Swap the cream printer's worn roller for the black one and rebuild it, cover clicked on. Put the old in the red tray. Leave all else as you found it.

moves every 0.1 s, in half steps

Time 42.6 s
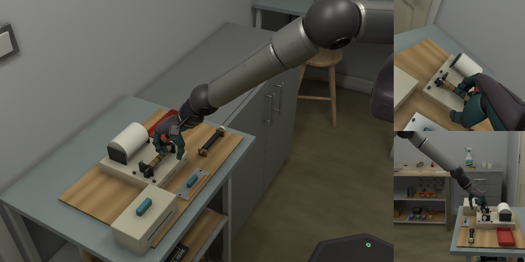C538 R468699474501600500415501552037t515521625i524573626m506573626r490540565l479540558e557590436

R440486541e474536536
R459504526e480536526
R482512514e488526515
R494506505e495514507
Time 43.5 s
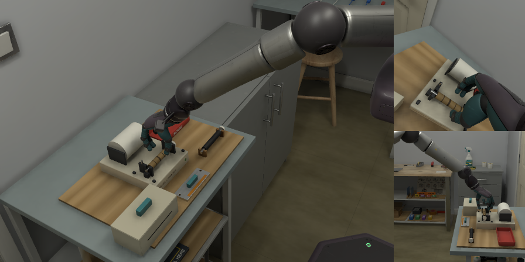C538 R461700478501600500415501552037t515521625i524573626m506573626r490541566l479539559e553595442

R503512501t500506500i500494500m500494500
R503528501
R503538501501502502500i500494500m500494500
R503538501t500505500i500494500m500494500
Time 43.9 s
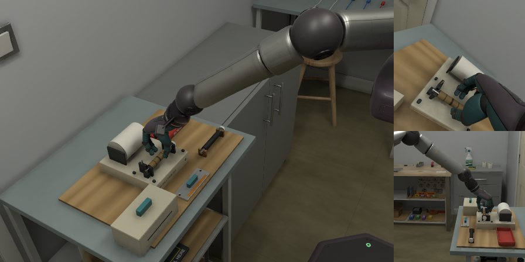C538 R461704478500600500415500553025t515527625i524566626m506567626r490541566l479539559e553598442

R503528501t500505500i500494500m500494500
R503518501500500500500t500505500i500494500m500494500
Rt500505500i500494500m500494500
Rt500500499i500494500m500494500
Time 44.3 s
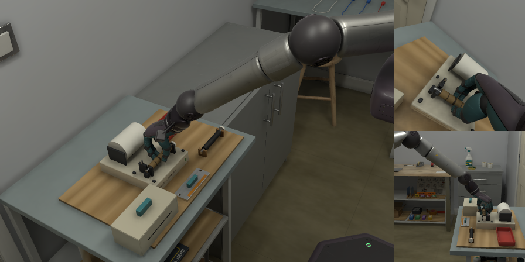C538 R461707478500600500415500553015t515530625i524560626m506560626r490541566l479539559e552602442

Rt500504499i499498499m500498499
Rt501509497i499497498m500497497r500500498l500500498
Rt501511497i499497498m500497497r500500497l501500497
Ri499496499m500496498
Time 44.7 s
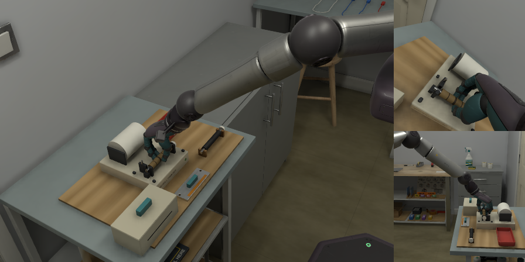C538 R461708478500600500415500553014t515531624i524560625m506560625r490541563l479539557e552602442

Rr500500497l501501498
R503496501t501509498r500500497l500500498
R503484501i500495498m499495498l500500498
R504466503r500500497l500500498
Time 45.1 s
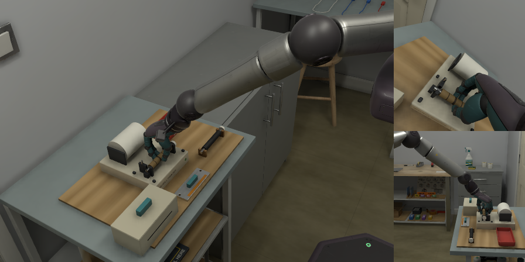C538 R461707478500600500415500553014t515531624i524560626m506560625r490540561l479540555e552602442

R503448510
R503440523m500495498r500501497l500501498
R506440554
R507444587
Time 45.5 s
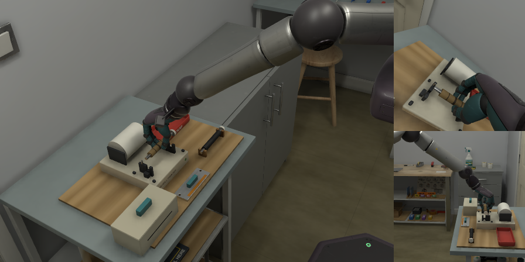C538 R461697483500600500415500553014t515531624i524560625m506560625r490541558l479541552e553594444

R508456613r499501498l500501498
R508470627
R510486630
R510502630498502501500
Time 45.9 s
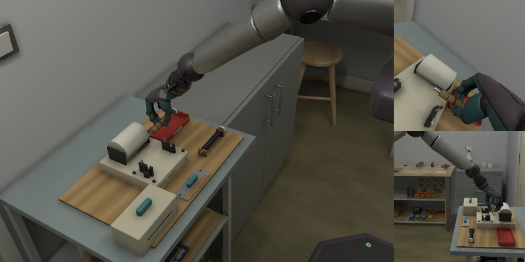C538 R462693504500600500415500553014t515531624i524560625m506560625r490542556l478542551e551587459

R509518629
R509534624
R510556610
R508572588
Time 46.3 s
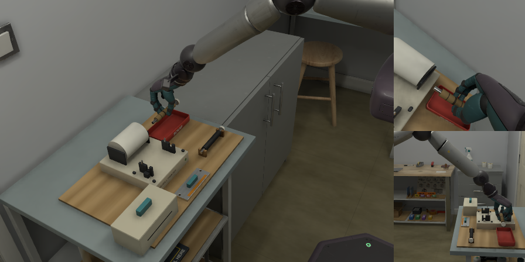C538 R463700524500600500416501554014t515531624i524560625m506560625r490542556l478542551e548590477

R507576557
R505566531
R504542512
hold
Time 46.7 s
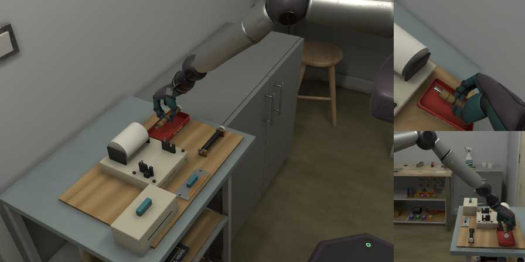C538 R463710529500600500416500554014t515531624i524560625m506560625r490542556l478542551e547600484

hold
hold
hold
R503510501502502499500
R500524500
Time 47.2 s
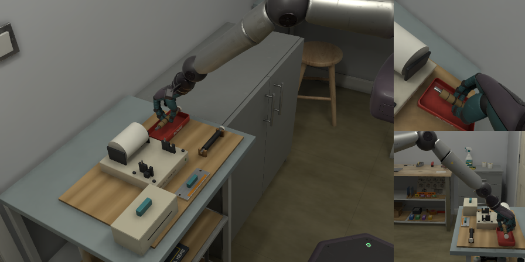C538 R463711529500600500416500554014t515531624i524560625m506560625r490542556l478542551e547601484

R502534499
R502538499
R503532501
R504524503
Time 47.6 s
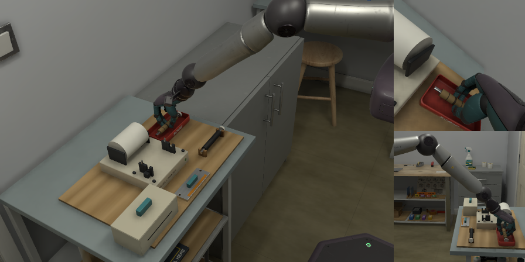C538 R463718529501600500416501554014t515531624i524560625m506560625r490542556l478542551e546607484

R503512501
hold
hold
hold
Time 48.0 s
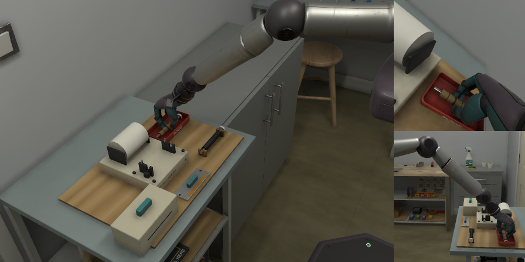C538 R463719529501600500416500554014t515531624i524560625m506560625r490542556l478542551e546609484

Rt501507498i499496499m500497499r500501500
R503496501t500502500i500499500m500499500
Rt500499500i500501500m500501500r500499500
R503490501t500497500i500503500m500503500r500499500
